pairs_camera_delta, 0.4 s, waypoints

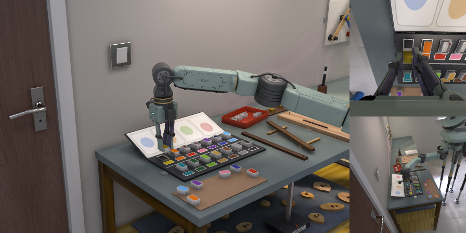R -36 94 1561, 1 94 34, 77 -22 59, 21. Base. Camera 685, -1 -94 -34

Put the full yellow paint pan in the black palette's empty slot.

position x=-6 y=+16 z=+16 rotation rx=+0.4 ry=+0.2 rz=+0.5 grip=-10 | base forward=+0 left=+0 turn_left=+0.0
